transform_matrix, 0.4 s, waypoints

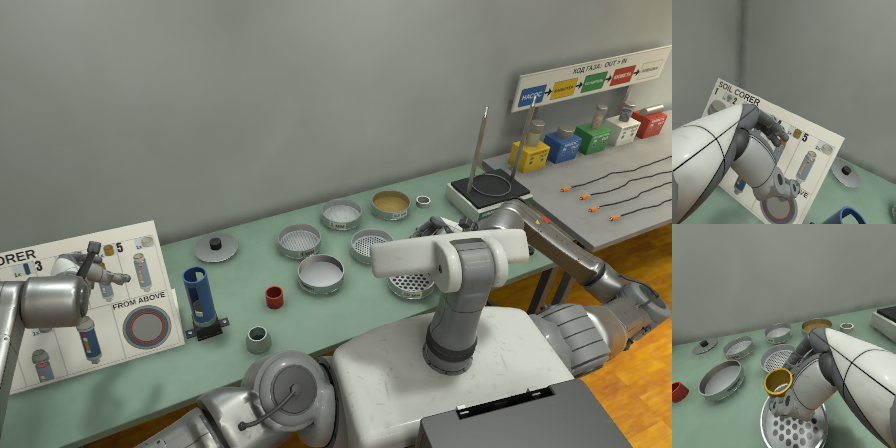R 530 -172 878, 7 72 -69, 99 -10 0, 25, tips 14 20 134, 17 74 135, 7 49 68, -11 47 60. L 467 510 1032, 57 -48 -67, -64 -77 0, 62, tips 12 -12 134, 25 -90 136, 7 -90 135, -11 -43 71. Base. Camera -304 260 1711, 75 -20 -63, -26 -97 1
right matrix: 0.074 0.995 0.073 0.530 0.682 -0.104 0.724 -0.172 0.727 -0.004 -0.686 0.878; gripper: 0.025; thumb: 0.014 0.020 0.134; index: 0.017 0.074 0.135; middle: 0.007 0.049 0.068; ring: -0.011 0.047 0.060
left matrix: 0.516 -0.643 0.566 0.467 -0.430 -0.766 -0.478 0.510 0.741 0.003 -0.672 1.032; gripper: 0.062; thumb: 0.012 -0.012 0.134; index: 0.025 -0.090 0.136; middle: 0.007 -0.090 0.135; ring: -0.011 -0.043 0.071
base: 0.000 0.000 0.000

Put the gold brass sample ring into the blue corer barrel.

right matrix: -0.035 0.998 -0.048 0.529 0.696 0.059 0.715 -0.022 0.717 -0.008 -0.697 0.915; gripper: 0.010; thumb: 0.016 0.038 0.131; index: 0.019 0.056 0.130
left matrix: 0.515 -0.643 0.566 0.467 -0.429 -0.765 -0.479 0.511 0.742 0.004 -0.671 1.032; ring: -0.011 -0.044 0.071
